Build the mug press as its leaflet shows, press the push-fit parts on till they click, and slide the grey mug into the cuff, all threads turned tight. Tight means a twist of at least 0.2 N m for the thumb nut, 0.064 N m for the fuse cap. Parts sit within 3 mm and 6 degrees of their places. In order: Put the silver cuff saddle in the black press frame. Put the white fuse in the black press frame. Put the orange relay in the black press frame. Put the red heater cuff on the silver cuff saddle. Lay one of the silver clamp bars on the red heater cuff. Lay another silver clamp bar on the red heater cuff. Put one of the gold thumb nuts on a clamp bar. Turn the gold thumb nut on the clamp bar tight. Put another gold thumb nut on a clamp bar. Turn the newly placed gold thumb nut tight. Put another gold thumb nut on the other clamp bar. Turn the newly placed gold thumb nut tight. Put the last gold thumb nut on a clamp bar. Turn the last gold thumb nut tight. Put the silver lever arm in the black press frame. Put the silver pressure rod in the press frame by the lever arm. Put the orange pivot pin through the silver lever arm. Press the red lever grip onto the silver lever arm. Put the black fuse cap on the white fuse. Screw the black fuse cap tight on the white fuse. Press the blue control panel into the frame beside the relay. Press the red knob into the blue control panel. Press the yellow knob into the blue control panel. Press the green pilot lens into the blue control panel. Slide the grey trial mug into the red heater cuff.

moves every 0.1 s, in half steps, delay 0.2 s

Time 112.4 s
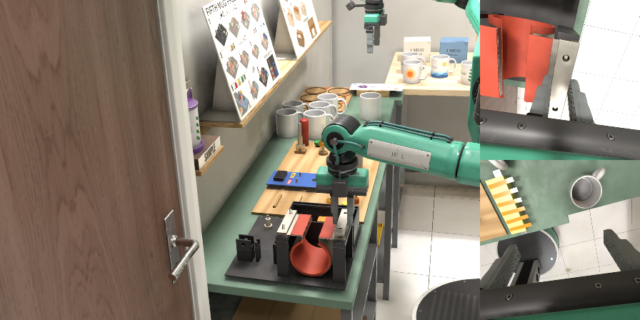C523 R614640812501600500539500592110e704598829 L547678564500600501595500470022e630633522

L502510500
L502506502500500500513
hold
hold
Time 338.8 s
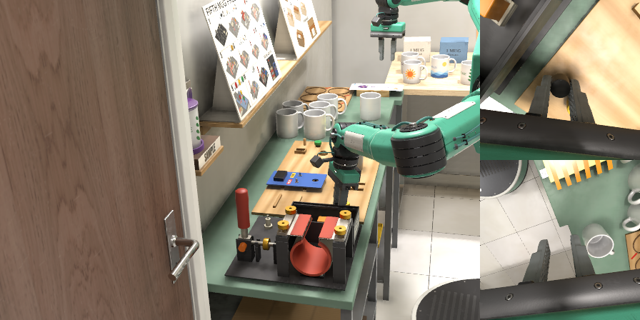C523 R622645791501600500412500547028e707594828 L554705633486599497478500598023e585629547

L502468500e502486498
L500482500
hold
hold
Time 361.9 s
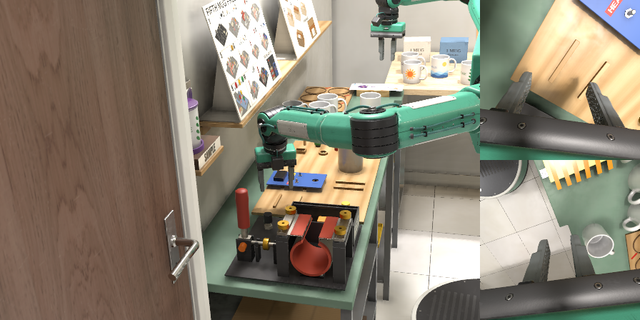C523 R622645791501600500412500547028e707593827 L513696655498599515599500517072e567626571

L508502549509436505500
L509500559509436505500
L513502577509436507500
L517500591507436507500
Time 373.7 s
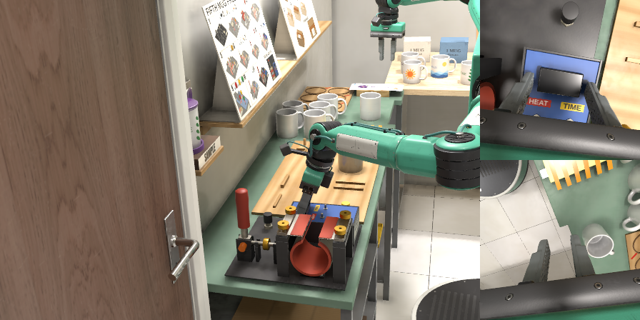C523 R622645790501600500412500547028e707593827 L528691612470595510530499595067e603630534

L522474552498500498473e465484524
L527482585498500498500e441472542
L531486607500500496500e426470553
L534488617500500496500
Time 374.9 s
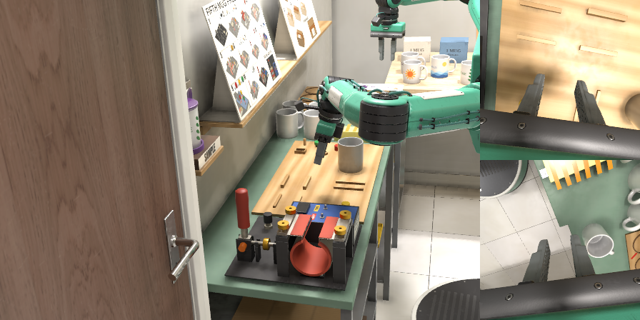C523 R622645791501600500412500547028e707593827 L546680665477597508530500596040e569616569

L536498616499500490500e461494628
L536498616499500488500e469500627
L534500617499502488500e477502628
L534500617499502490500e487500624
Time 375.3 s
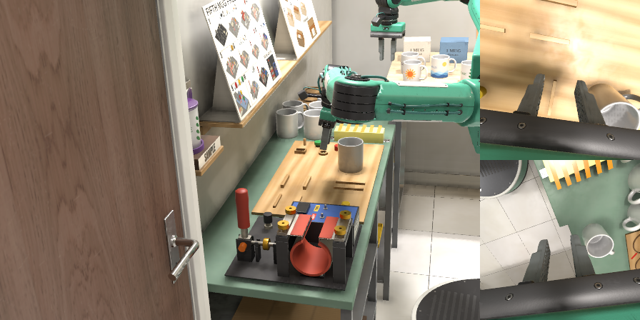C523 R622645791501600500412500547028e707593827 L553680690484599505529500596040e559613595

L536500614499500490500
L536506612497500490500
L533518609497500490500
L531540601499500492500e511532609
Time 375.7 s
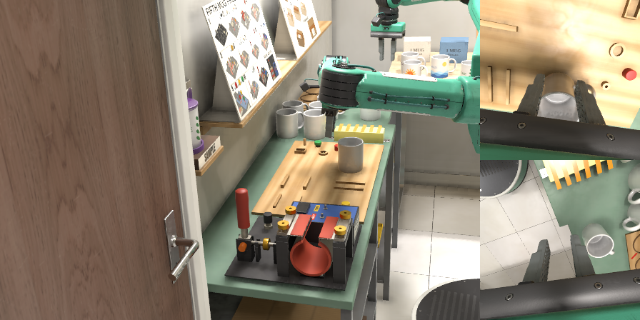C523 R622645791501600500412500547028e707593827 L560680715492600503530500595040e556613621

L527562591501500494500e514542597
Re496504502 L526576581e519550590
L523576572500500498500e522550584
L517560554500500498500
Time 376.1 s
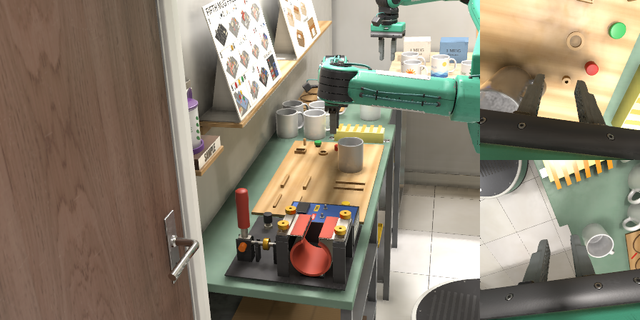C523 R622645791501600500412500547028e707593827 L567688737498600500530500596040e558620645

L510536535
L506516513
hold
hold
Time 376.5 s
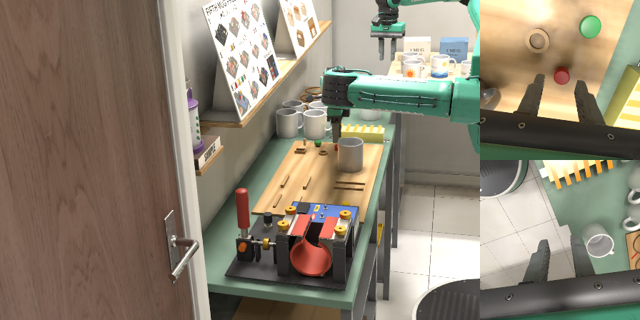C523 R622645791501600500412500547028e707594827 L571700749500600500530500596040e562628658

hold
L500500498
hold
L502500498
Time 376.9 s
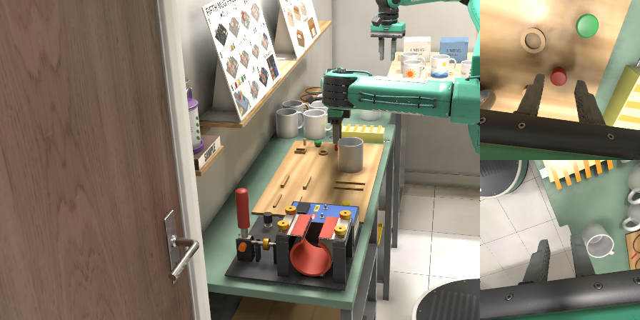C523 R622645791501600500412500547028e707594827 L571701750500600500530500596040e562628658

L502502498
L503510496
L503518496
L503522496
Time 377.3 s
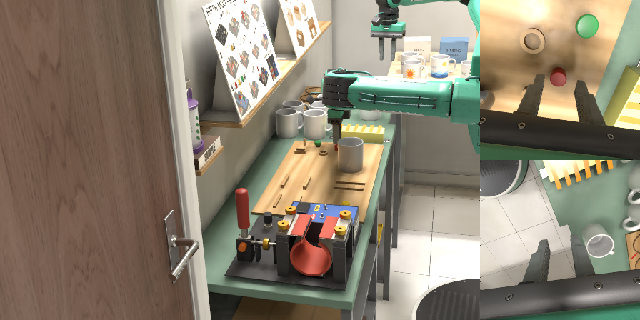C523 R622645791501600500412500547028e707594827 L571702750500600500530500596040e562628658

L502522498
L502520498
L502514498
L502506498
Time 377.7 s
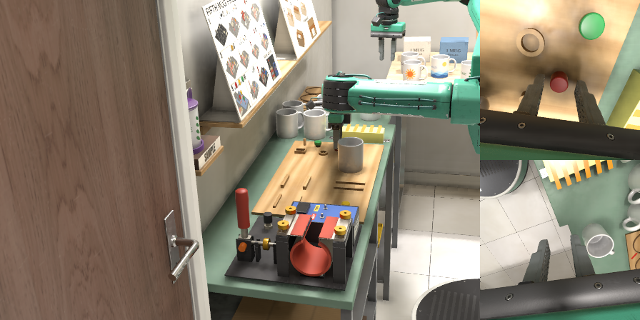C523 R622645791501600500412500547028e707594827 L571707750500600500530500596040e562631659

hold
hold
L502498498500500500460
hold
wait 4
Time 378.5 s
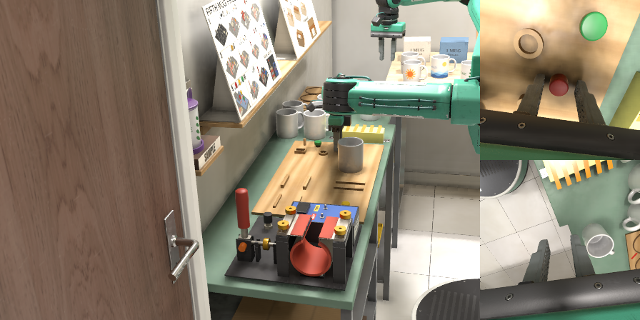C523 R622645791501600500412500547028e707594827 L571708750500600500530500596040e562633659

hold
hold
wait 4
L499498494
hold
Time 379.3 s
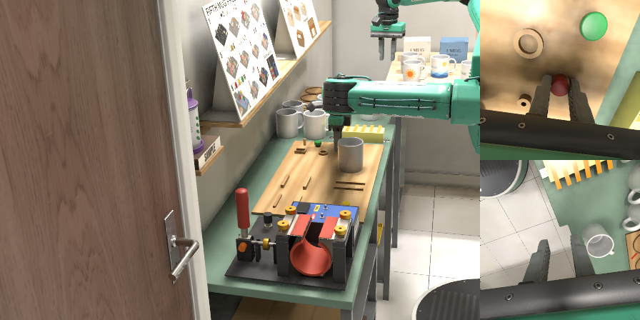C523 R622645791501600500412500547028e707594827 L571708750500600500530500596023e562633659

hold
L502498498
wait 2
L502488498
L502476498
L500460498
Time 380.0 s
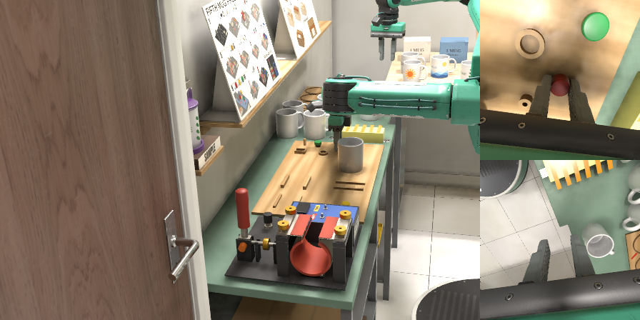C523 R622645791501600500412500547028e707594827 L571708749500600500530500596023e562633658

L500450498e500472500
L500454498e502472502
Re498500500 L502466498
L501484496
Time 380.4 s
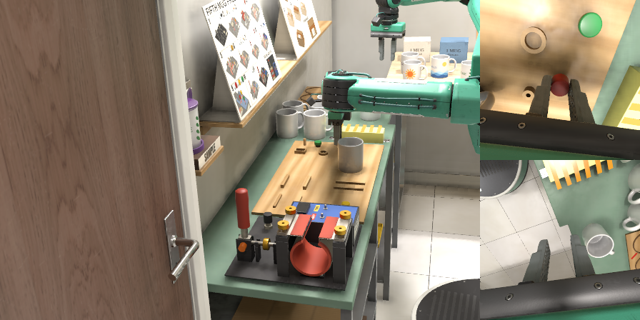C523 R622645791501600500412500547028e707593827 L571701749500600500530500596023e562629658

L500488498
hold
hold
L498488484
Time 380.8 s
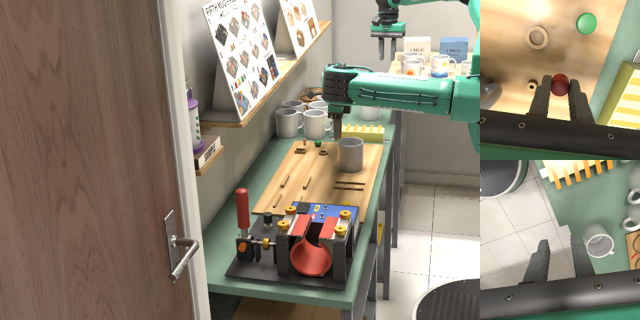C523 R622645791501600500412500547028e707593827 L571697749500600500530500596023e562625658

L496474468
L489454441
L484440419
L480434404
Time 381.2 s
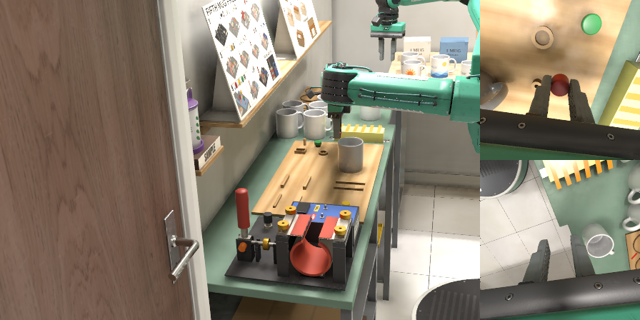C523 R622645791501600500412500547028e707593827 L570695746500600500530500596023e561624655

L479442396
L478458388e487476393
L477478380e492484386
L477490376e498496381
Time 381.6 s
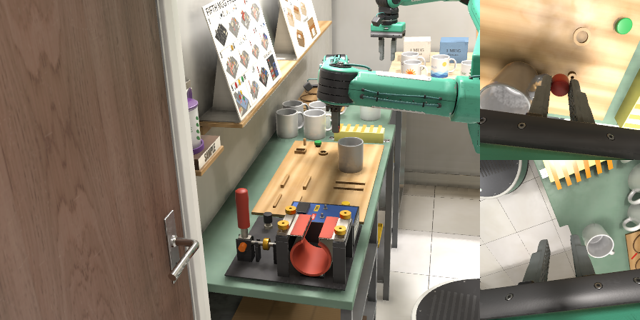C523 R622645791501600500412500547028e707593827 L566683728499600501530499596023e556617636

L475498374e505500376
L475498374
L476498372
L476498372
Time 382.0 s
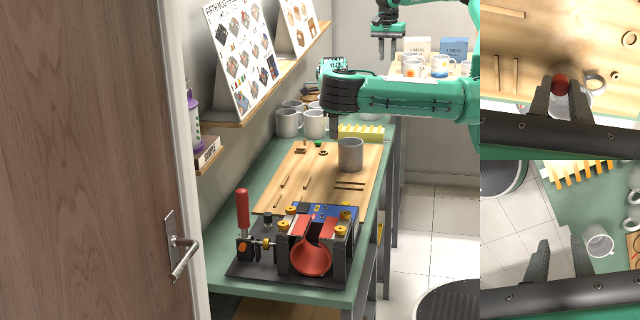C523 R622645791501600500412500547028e707593827 L561680704500600501530499596023e556615611

L475500374
L475500374e544508382
L477500374e551508389
L477502374e557514392
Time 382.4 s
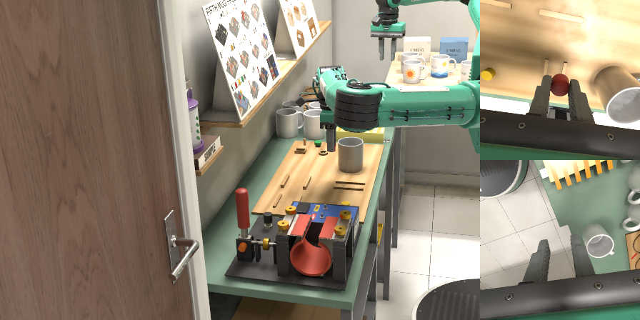C523 R622645791501600500412500547028e707593827 L556680678500600501530499595023e561617585

L475506374e562518400
L475508374
L477508376
L477508376
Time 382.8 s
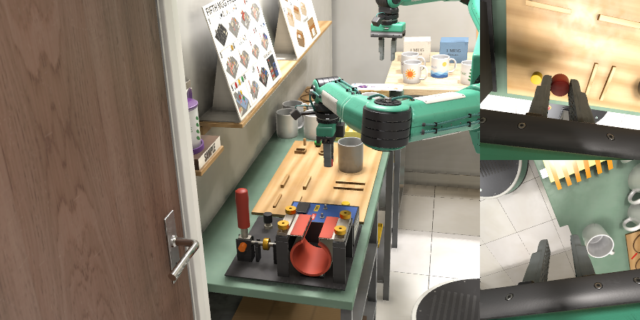C523 R622645791501600500412500547028e707593827 L550681652500600501530499595023e573620561

L477510376
L477510374
L477510380
L479512396
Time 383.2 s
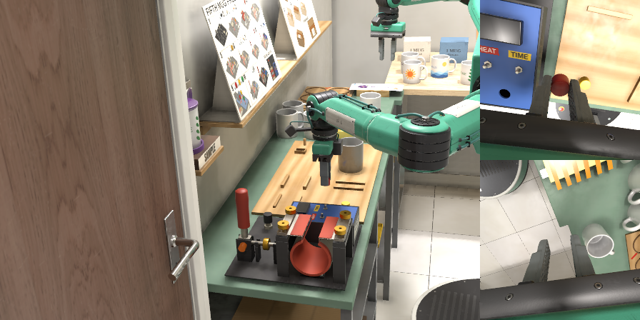C523 R622645791501600500412500547028e707594827 L545683626500600501530499595023e589625544

L484516419
L490516451
L497512478
L499506494
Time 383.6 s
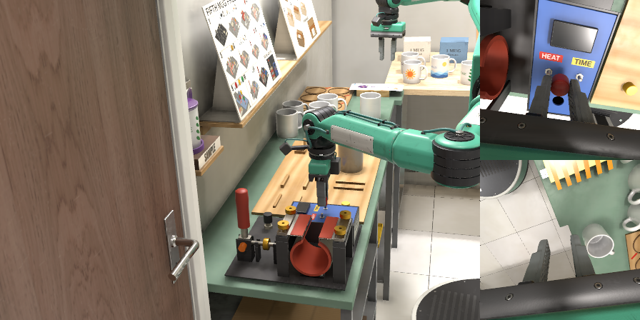C523 R622645790501600500412500547028e707593827 L540686604500600501530499595023e602629534

hold
L502498502
hold
hold
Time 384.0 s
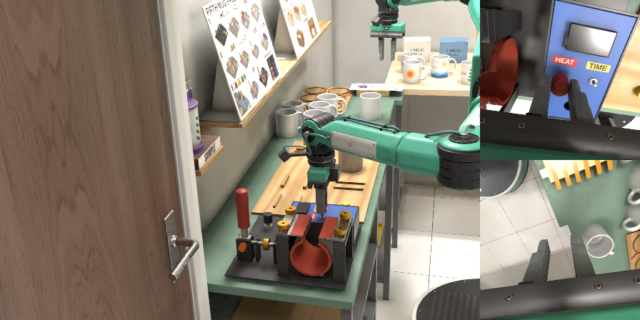C523 R622645790501600500412500547028e707593827 L539688601500600500530500596023e603630533

hold
L502498502
L502498504
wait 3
L502500500
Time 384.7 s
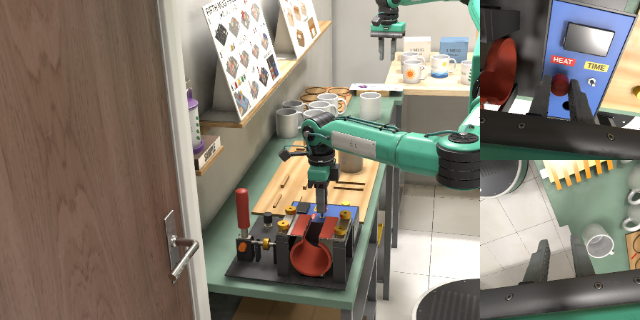C523 R622645790501600500412500547028e707593827 L539688602500600500530500596023e603630533

L502502500
L502504500
L502506500
L502506500
L502506500
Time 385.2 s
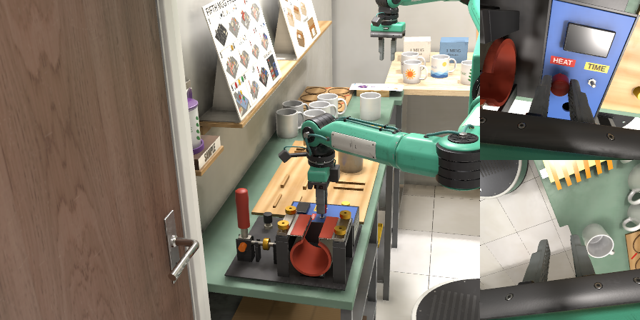C523 R622645790501600500412500547028e707593827 L539689602500600501530500596023e603630533

L502504500
hold
hold
hold
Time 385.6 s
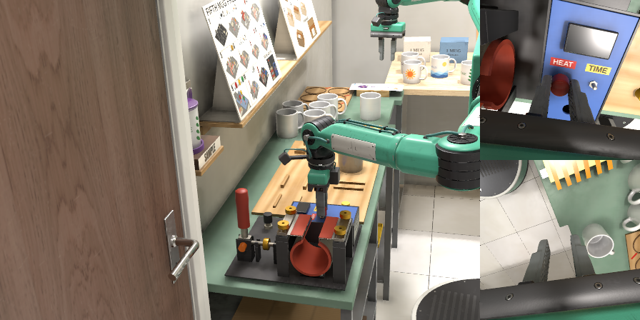C523 R622645790501600500412500547028e707593827 L539690602500600500530500596023e603630533

L502500500
L502504500
L502506500
L502508500
L502510500
L502510500
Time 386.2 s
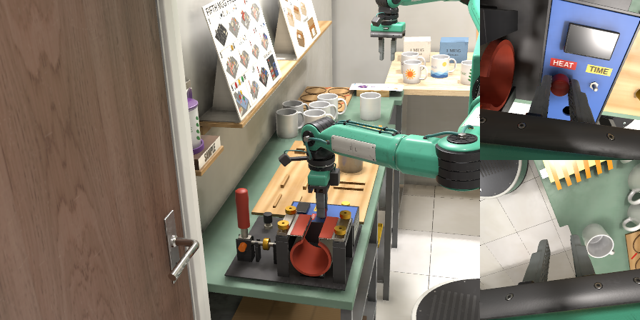C523 R622645790501600500412500547028e707593827 L539691602500600500530500596023e603630533

L502516500
L502520500
L502520500
hold
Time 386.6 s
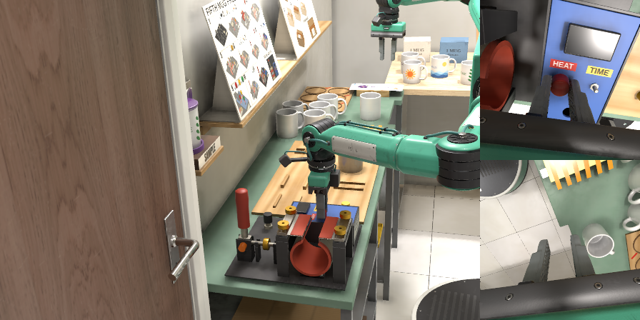C523 R622645791500600500412500547028e707593827 L539692602499600500530500596023e603630534

hold
L502514500
L502508500
L502504500
L502500500
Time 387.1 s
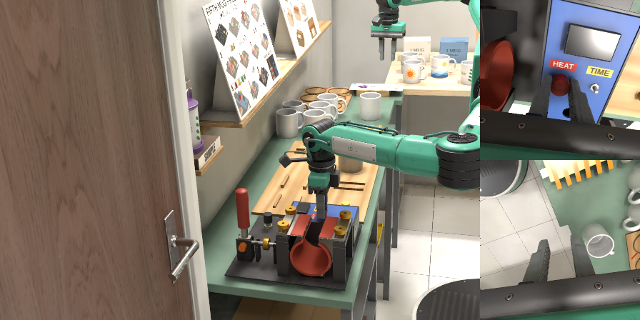C523 R622645791501600500412500547028e706593827 L539692602499600500529500596023e603630534

L502498500
L502496500
L502494500
Le497492504
hold
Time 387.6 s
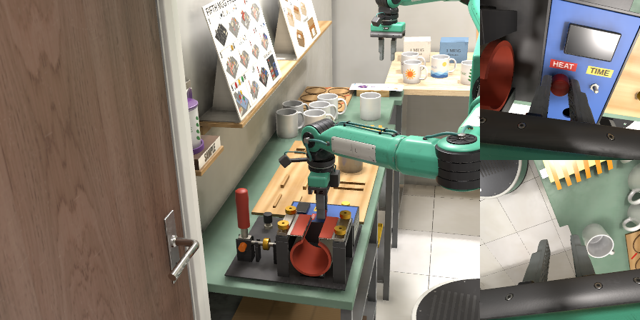C523 R622645791501600500412500547028e707593827 L539692602500600500530500596023e603631534

hold
L502496502
L502498502500500500513
hold
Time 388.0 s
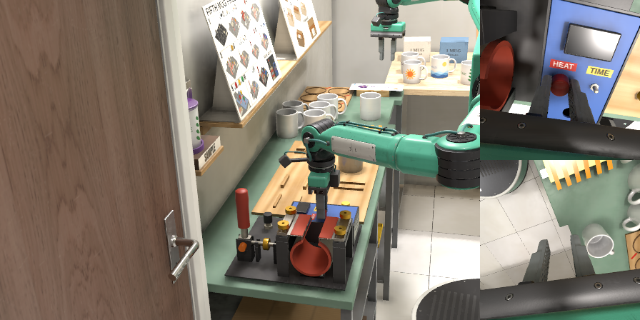C523 R622645790501600500412500547028e707593828 L539692602500600500530500596023e603630534

hold
hold
L502498500
L502488500
L502476500
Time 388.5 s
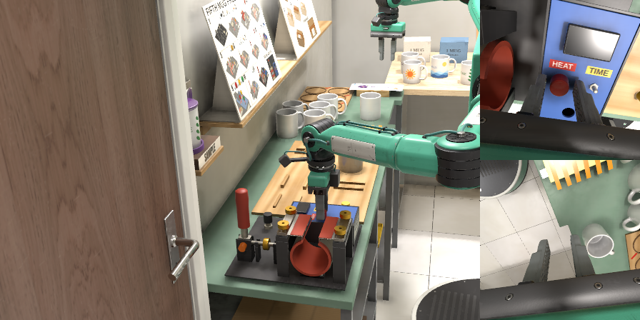C523 R622645791501600500412500547028e707593828 L539692602500600500530500596036e603630534

L504462500
L507456505500500500504
L517470526
L529490553
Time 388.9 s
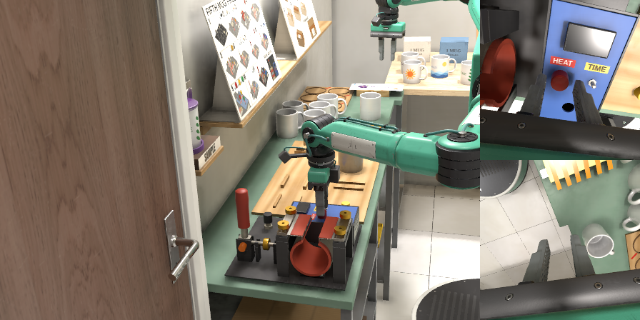C523 R622645790501600500412500547028e707593828 L540688602500600500530500596036e603629533

L544508583
L557520602e452488534
L564526611e441486542
L562530607e436486550
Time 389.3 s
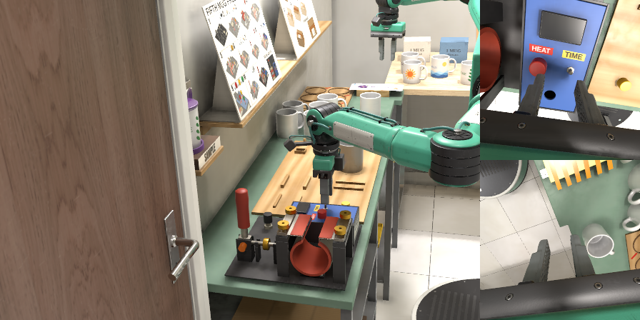C523 R622645790501600500412500547028e707593828 L545685612500600500530500596040e599629536

L556546594
L546558577
L533556552
L518542528
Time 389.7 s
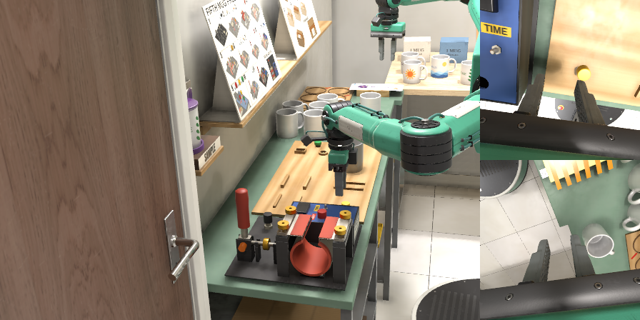C523 R622645791501600500412500547028e707593827 L557692633500600500530500596040e586626546

L509522511
hold
hold
hold
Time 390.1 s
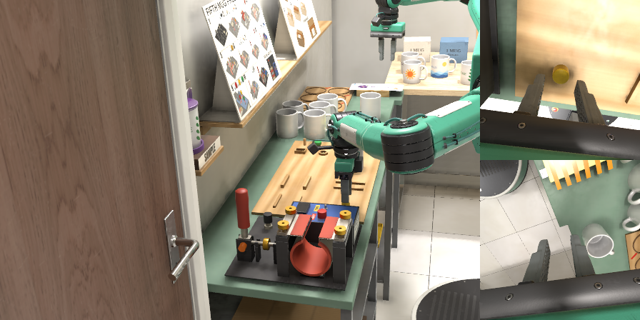C523 R622645791501600500412500547028e707593827 L561702641500600500529500596040e580628552

hold
hold
hold
L500498498
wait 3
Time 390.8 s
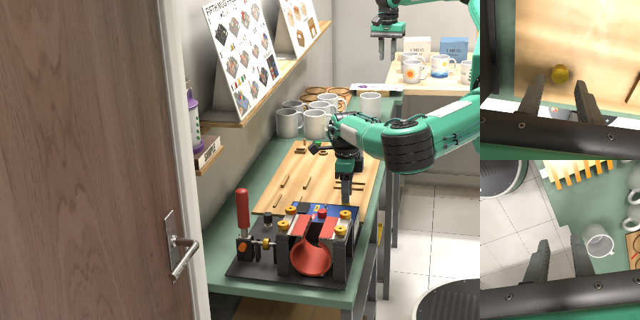C523 R622645791501600500412500547028e707593827 L561702641500600500530500596040e581628552

L502502500
L500506500
L500514500
L498520500
L500522498
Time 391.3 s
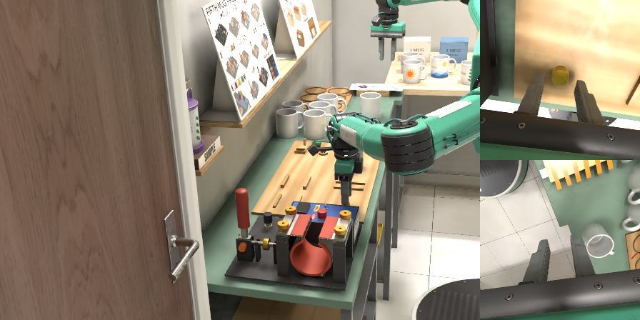C523 R622645791501600500412500547028e707593827 L561703641500600500530500596040e580629552

L502522498
L502516500
L500510500
hold
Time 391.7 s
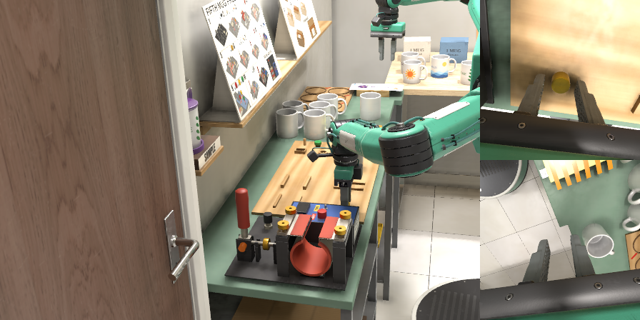C523 R622645791501600500412500547028e707593827 L561708641500600500530500596040e580630552

hold
L502498500500500500460
hold
hold
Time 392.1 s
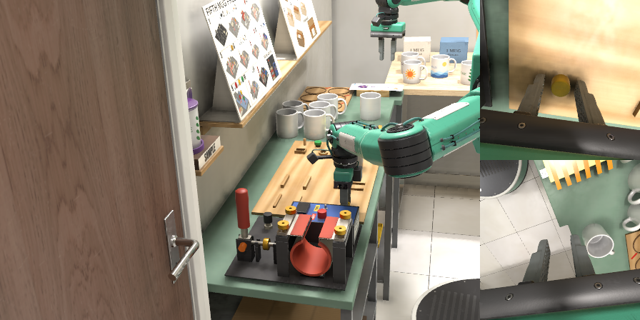C523 R622645791501600500412500547028e707593827 L561708641500600500530500596039e580631553

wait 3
L502490500
L502476500
L502460498e504484498
L502450498e505476493
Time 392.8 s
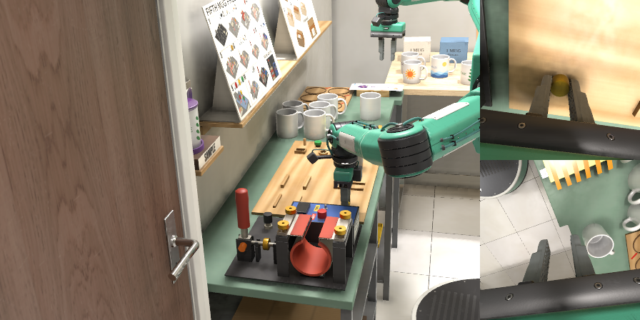C523 R622645791501600500412500547028e707593827 L561708641500600500530500596023e580631553

L502454500e503486496
L502468500e500492500
L502484500
hold
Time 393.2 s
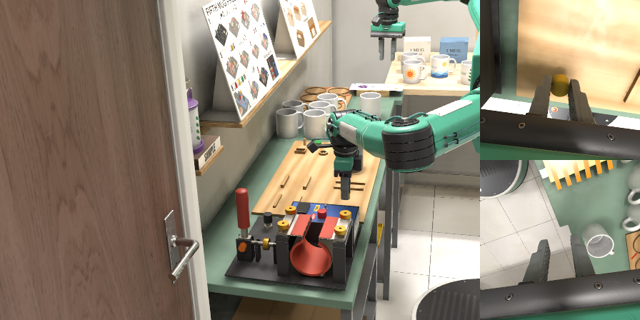C523 R622645791501600500412500547028e707593827 L561699641500600500529500596023e581627552

hold
hold
L492492487
L482484470
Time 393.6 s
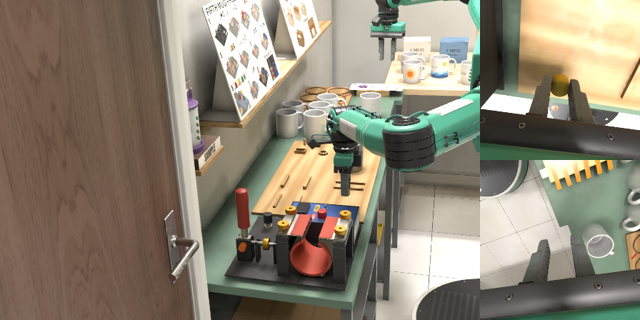C523 R622645791501600500412500547028e707593828 L561697641500600500529500596023e581627551

L469474445
L457468427
L449462416
L447462414
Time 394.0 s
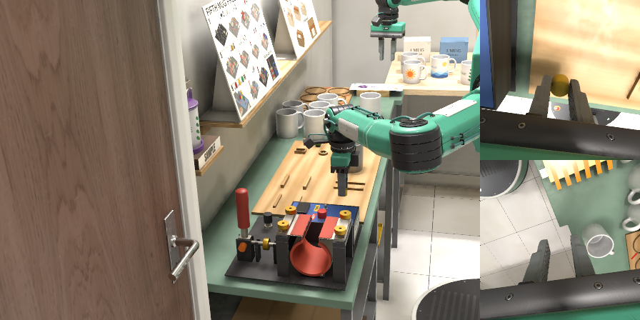C523 R622645791501600500412500547028e707593828 L557695635500600500530500595023e585627547

L452472421
L462484438
L477496462
L492504483
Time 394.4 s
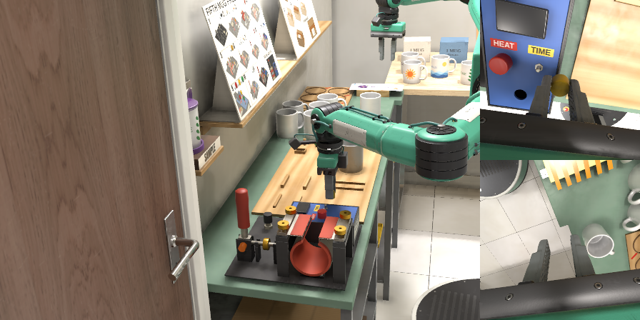C523 R622645790501600500412500547028e707593828 L546688618500600501530499596023e595627539

hold
L502500500
hold
L502498500
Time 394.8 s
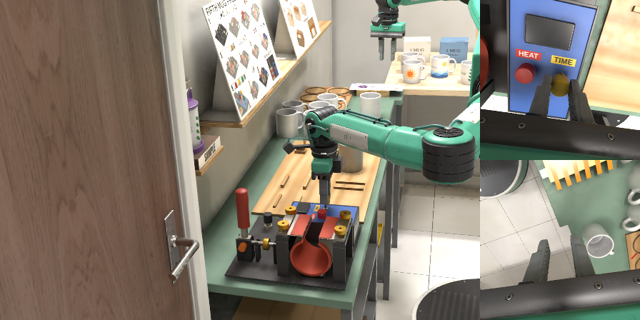C523 R622645791501600500412500547028e707593828 L543688613500600500530500596023e597628537

hold
L502502500
L502504500
L502504500
L502504500
L502506500
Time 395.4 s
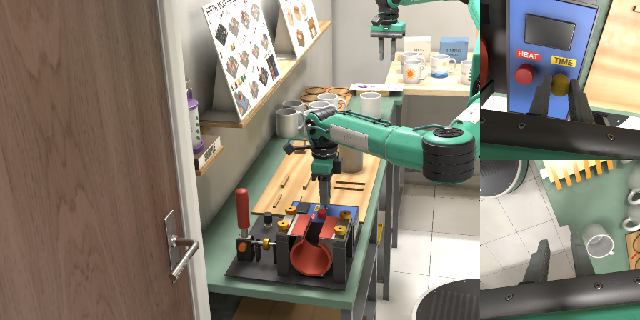C523 R622645790501600500412500547028e707593828 L543689613500600500530500596023e597628537

L502508500
hold
hold
hold
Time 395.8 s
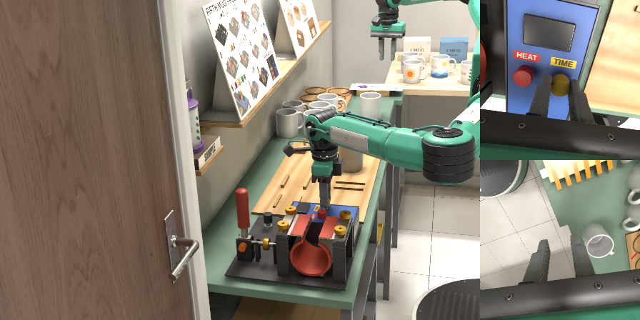C523 R622645791501600500412500547028e707593828 L543690613500600500530500596023e597628537

L502502500
L502504500
L502506500
L502508500
L502510500
